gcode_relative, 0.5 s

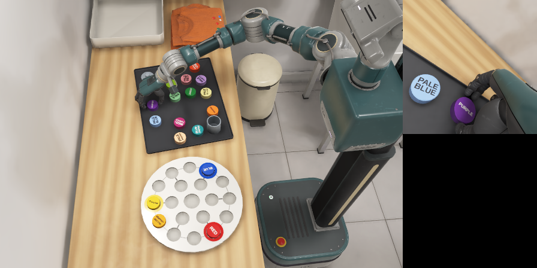R 635 -331 28, 0 0 -100, 100 6 0, 47, tips 15 16 124, 24 78 125, 6 78 125, -10 40 66, -21 39 59. Base. Camera 532 599 1232, -5 -54 -84, -99 11 -1

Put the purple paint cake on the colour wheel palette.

G91 G1 X0.9 Y-0.2 Z-2.0 A0.0 B0.0 C0.0 S40.1
M100 (thumb) 0.1 -0.5 0.1
M100 (index) -1.0 -1.0 0.1
M100 (middle) 0.0 -3.4 0.1
